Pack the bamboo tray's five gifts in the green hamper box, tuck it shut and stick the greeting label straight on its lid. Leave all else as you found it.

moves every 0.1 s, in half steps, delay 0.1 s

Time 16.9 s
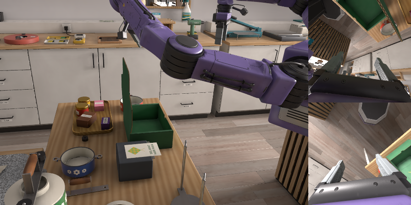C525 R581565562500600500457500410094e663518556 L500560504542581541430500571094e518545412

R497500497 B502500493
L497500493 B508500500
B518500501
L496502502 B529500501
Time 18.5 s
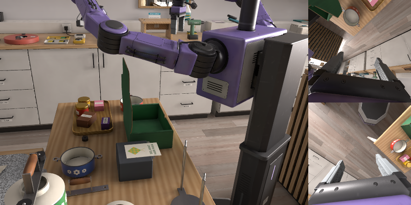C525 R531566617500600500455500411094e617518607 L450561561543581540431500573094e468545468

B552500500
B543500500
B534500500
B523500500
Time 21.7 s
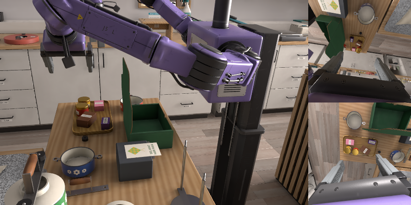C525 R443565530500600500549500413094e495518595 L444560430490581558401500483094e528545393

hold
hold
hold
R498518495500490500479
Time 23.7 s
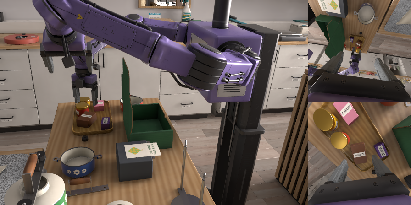C525 R430627513500600500597500475073e478553580 L444560431490581558401500483094e528545394

R499504498500498500500
hold
hold
hold
R500516500
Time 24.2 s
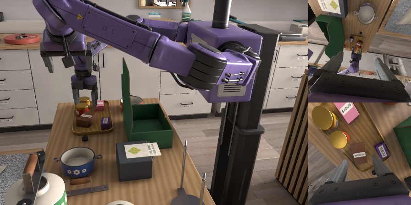C525 R430628513500600500597500476073e477553579 L444560431490581558401500483094e528545394

R499536498
R499558498e495536489
R498570496e497542488
R498570496e497542488
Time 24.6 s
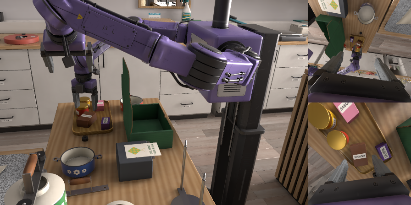C525 R430633513500600500597500476073e477555579 L444560431490581558401500483094e528544394

R499564498e500536489
R500554500
R500544500
R500530500
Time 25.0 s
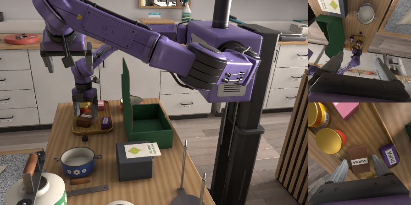C525 R430643512500600500597500476073e477561577 L443560431490581558401500483094e528544394

R500516500
hold
hold
hold
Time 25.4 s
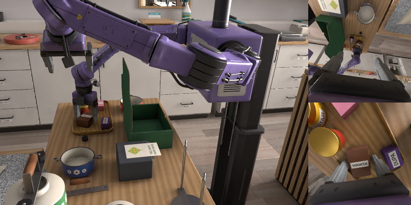C525 R430646512500600500597500476073e477563576 L443560431490581558401500483094e528544393

R500500500500500500497
hold
R500500500500500500497
hold
R500500500500500500497
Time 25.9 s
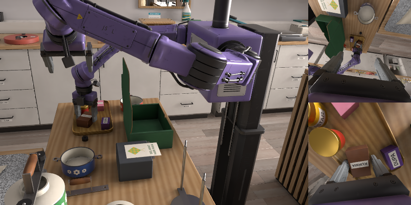C525 R430646512500600500597500476067e477563576 L444560431490581558401500483094e528544393

hold
R500500500500500500497
hold
R500500500500500500497
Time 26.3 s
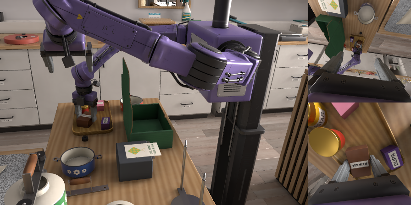C525 R430646512500600500597500476061e477563576 L444560431490581558401500483094e528544393

hold
R500500500500500500497
hold
R501500502500500500497
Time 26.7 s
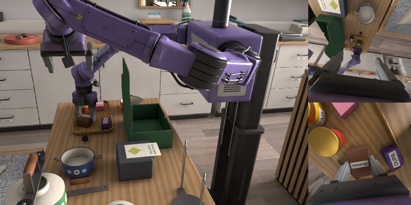C525 R430646512500600500597500476055e477563576 L444560431490581558401500483094e528544393

hold
R501496502500500500497
R500480500
R500458500500500500497
R505426502e502460519
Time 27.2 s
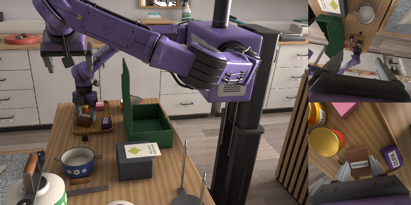C525 R430645512500600500597500476054e477563576 L443560431490581558401500483094e528544393

R510398507500500500497e503446527
R521370517e509430544
R532352527e514422557
R546344539e525412570
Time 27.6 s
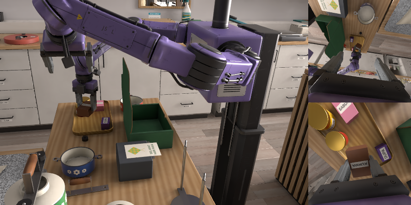C525 R431630513500600500597500476053e477556580 L443561431490581558401500483094e528545394

R559342548e532414578
R570348559500498500500e542414584
R581354565500494500500e549424590
R594364570502490499500e557432593
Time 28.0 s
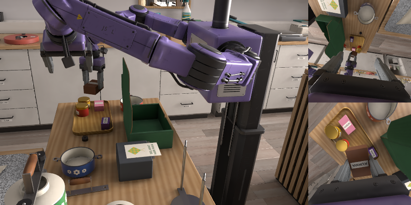C525 R440607520499600500597501476053e481543591 L443560431490581558401500483094e528545394

R607376573501488497500
R623394570501484497500
R637414562501482497500
R652446537502478499500e560476572
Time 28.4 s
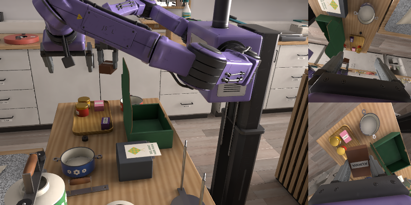C525 R456588531499600499598501482053e491533605 L443560431490581558401500483094e528544394

R661478512502476499500e543486549
R657518474502472499500
R644548440501472497500
R625570412501470497500
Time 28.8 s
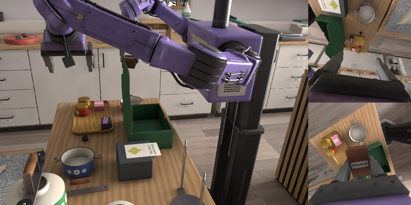C525 R476584533499600500600501493053e499530614 L444560431490581558401500483094e528544394

R607584391501472497500e438496394
R588592378501474497500e428506368
R576596370499476498500e430518347
R564596364497480499500e439526337
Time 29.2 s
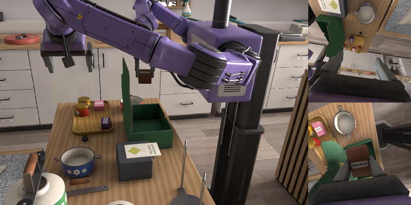C525 R495597517499600501600501509053e491528601 L444560431490581558401500483094e528544394

R556594361497482499500e452536333
R548590367497486499500e465542343
R539582380497490499500e479546358
R528566406
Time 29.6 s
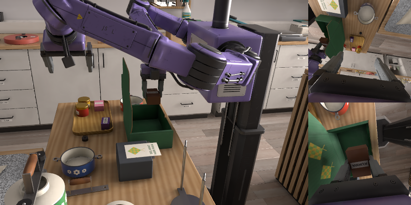C525 R502610499500600501599500517053e483532577 L444560431490581558401500483094e528545394

R518550433497496499500
R511532460
R505518478
R502508490
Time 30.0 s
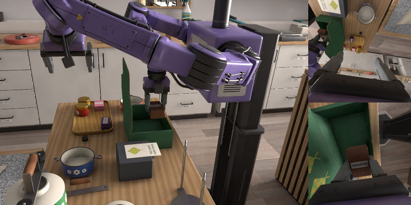C525 R505619486500600501598500520053e481537562 L444560431490581558401500483094e528544394

hold
hold
hold
R500518500
R500538500
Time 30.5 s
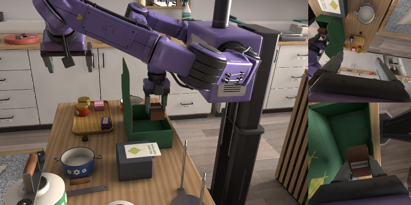C525 R505620485500600500598500520053e481538561 L444560431490581558401500483094e528545394

R500562500e492538486
R500576500e491546484
R501584502e491552484
R501586502e493552484
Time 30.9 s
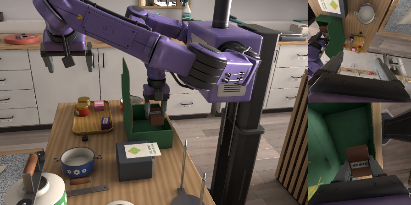C525 R505626485500600500598500520053e480542559 L444560431490581558401500483094e528544394

R501582502e495550483
R503574501e495548485
R500562500
R500548500
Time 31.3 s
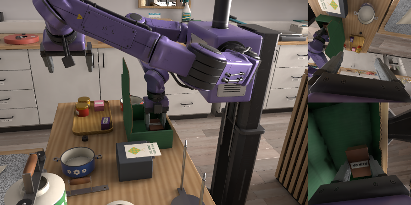C525 R505640485500600500598500520053e479550557 L444560431490581558401500483094e528544394

R500530500
hold
hold
hold
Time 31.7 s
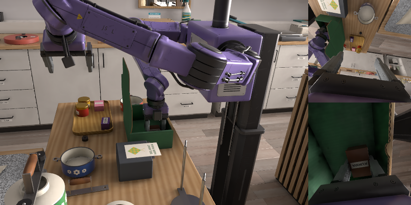C525 R505646485500600500598500520053e479554556 L443560431490581558401500483094e528544393

R501502502500500500510
hold
hold
R500500500
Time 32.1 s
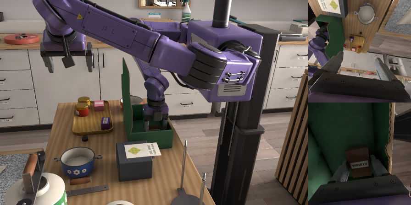C525 R505646485500600500598500520063e479554556 L444560431490581558401500483094e528544393

R500496500
R500476500
R500452500
R500422500e503454516
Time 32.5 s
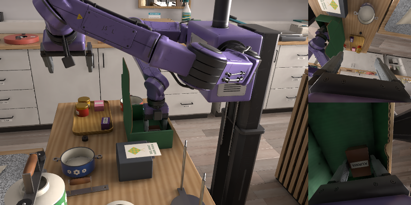C525 R505645485500600500598500520063e479554556 L444560431490581558401500483094e528544393

R499402503e505444522
R498386514e506434539
R493378534e508428558
R487372565e511424589
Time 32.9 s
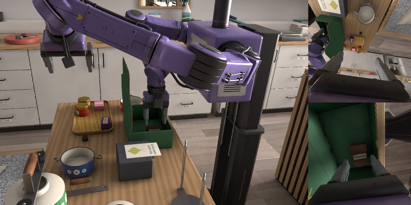C525 R505633486500600500598500520063e480546559 L444560431490581558401500483094e528544393

R478372593e518426619
R471374616503500501500e526434642
R463380628e537444657
R453388635504500500500e550456657
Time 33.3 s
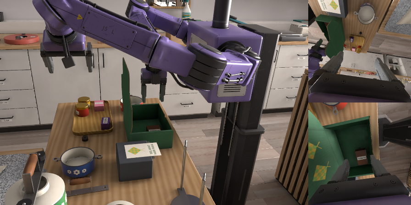C525 R502611499500600500598501520063e482534575 L444560431490581558401500483094e528545394

R444396639507500501500e558470656
R429406641509500500500e565486646
R416420640512500501500e565500631
R395446634512500501500e556518611
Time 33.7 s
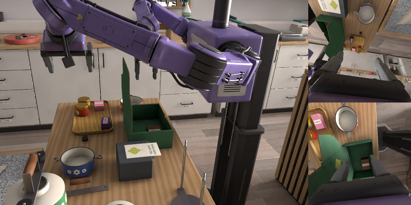C525 R495597517499600502598501520063e490529599 L444560431490581558401500483094e528545394

R378474624513500501500e540530585
R362512603512502501500e517542554
R353548583513502501500e493550525
R353582559512502501500e476554500
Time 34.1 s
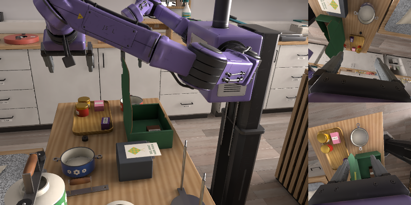C525 R475591538498600507598500520063e497533614 L444560431490581558401500483094e528544393

R357606542510500502500e461564482
R364622530508500503500
R374632521506500504500
R389632516
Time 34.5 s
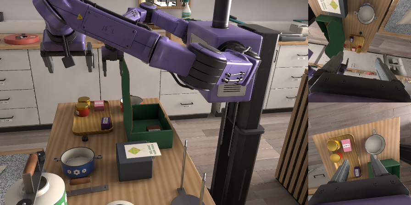C525 R454606544498599512598499520063e492541613 L444560431490581558401500483094e528544393

R405624514503500503500e463566462
R431602511
R453578508
R472550506
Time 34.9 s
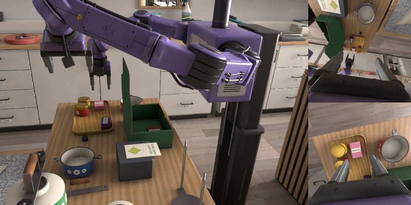C525 R440624546498599514598499519063e487551608 L443560431490581558401500483094e528544393

R486530504
hold
hold
hold
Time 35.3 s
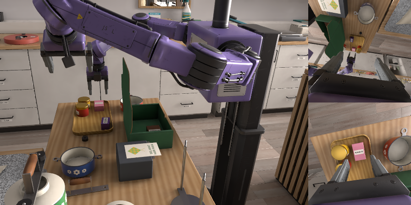C525 R438628546497599514598500519063e485554606 L444560431490581558401500483094e528544393

hold
R500500500
hold
R500502500500500500497
R500516500
R500532500
R500552500
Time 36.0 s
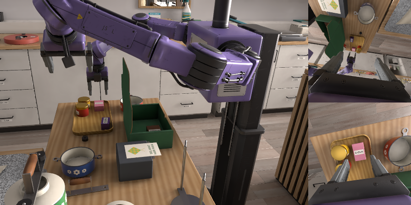C525 R438630546497599514598500519063e485554606 L444560431490581558401500483094e528544393

R499562498500498500500e495532494
R499566498500498500497
R499562498500498500497
R500554500500500500497
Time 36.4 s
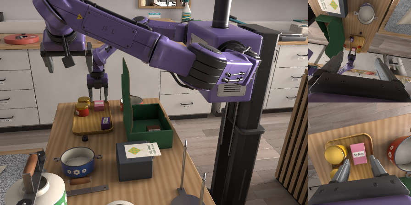C525 R437639546497599514598500520057e484558605 L444560431490581558401500483094e528544393

R500544500500500500497
R500528500
hold
hold
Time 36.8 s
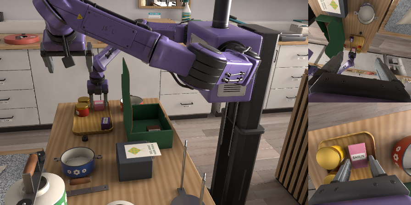C525 R437645546498599514598500520054e484561603 L444560431490581558401500483094e528544394

hold
hold
R502500499500500500497
hold
R500500500500500500497
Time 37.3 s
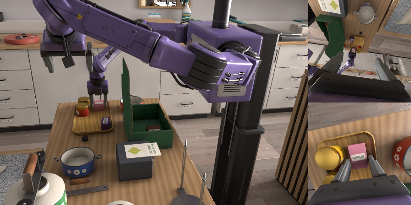C525 R437645546497599514598500520053e484562603 L444560431490581558401500483094e528544394

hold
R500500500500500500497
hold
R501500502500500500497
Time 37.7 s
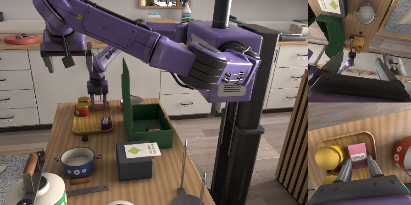C525 R437646546497599514598500520045e484562603 L444560431490581558401500483094e528544394

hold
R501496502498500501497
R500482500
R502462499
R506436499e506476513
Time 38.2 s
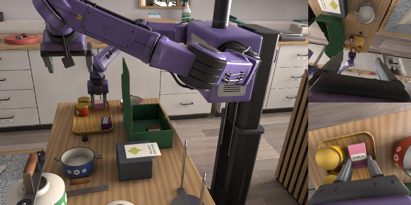C525 R437645546497599513598500520045e484561604 L443560431490581558401500483094e528545394

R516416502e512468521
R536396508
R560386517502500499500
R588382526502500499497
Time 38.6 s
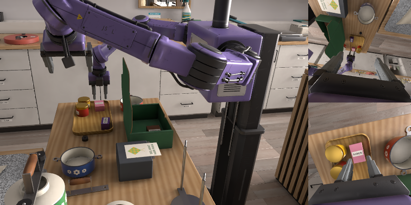C525 R440632547497599513598501520042e486557607 L444561431490581558401500483094e528544393

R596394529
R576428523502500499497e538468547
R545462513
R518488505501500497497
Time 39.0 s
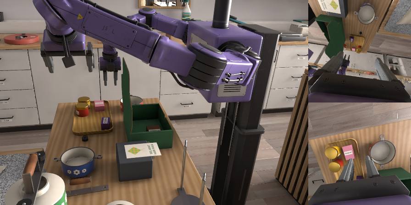C525 R453617550496599513598501520036e492548616 L444560431490581558401500483094e528545394

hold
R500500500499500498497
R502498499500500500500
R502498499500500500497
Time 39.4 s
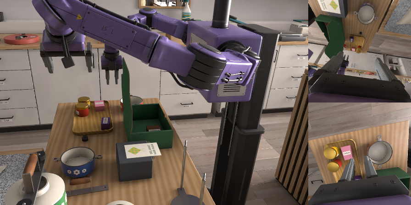C525 R454616551497599513598500520030e493548617 L443561431490581558401500483094e528544393

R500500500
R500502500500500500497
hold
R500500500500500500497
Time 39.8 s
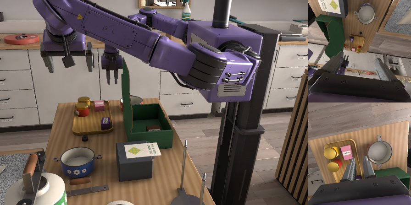C525 R454616551497599514598500520024e493548617 L444560431490581558401500483094e528544393

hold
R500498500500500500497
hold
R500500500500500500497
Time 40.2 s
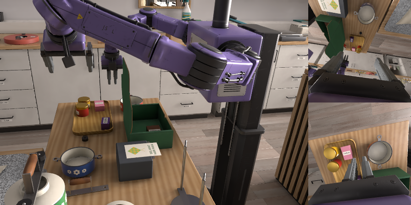C525 R454616551497599514598500520018e493548617 L444560431490581558401500483094e528544393

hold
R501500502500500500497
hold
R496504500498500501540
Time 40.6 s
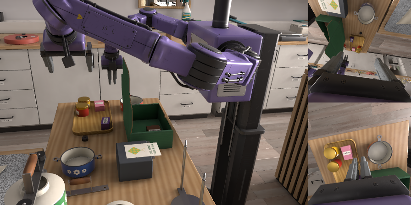C525 R454616551497599514598500520012e493548617 L444560431490581558401500483094e528544393

R482512495496498500540
R467526490492498497540
R450540485488496497513
R439550481485494496500
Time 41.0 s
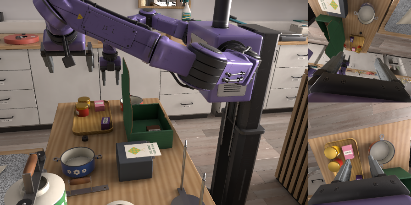C525 R451618550497599511598500521055e493549616 L444560431490581558401500483094e528544393

R432552480483494497500
R437548482486494498500e479540477
R450538485487496499500e486530484
R465526489491496500500e491524489
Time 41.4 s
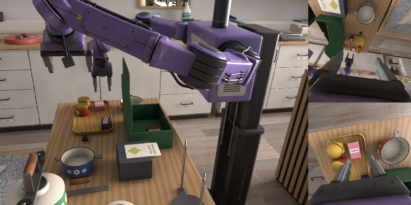C525 R442626547500600503597499524055e490553613 L443560431490581558401500483094e528544393

R480516494494498501500
R489508496
hold
hold
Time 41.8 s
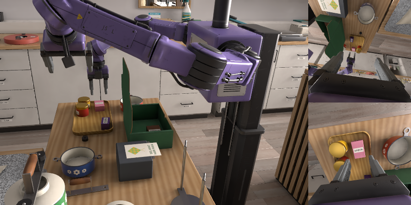C525 R438629546500600500597500525055e488556611 L444560431490581558401500483094e528544393

hold
R500516500
R500532500
R500554500
R499566498
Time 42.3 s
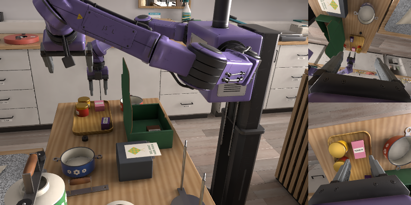C525 R438630546500600500597500525055e488557611 L444560431490581558401500483094e528544393

R499568498
R499564498e497532493
R500554500
R501544502
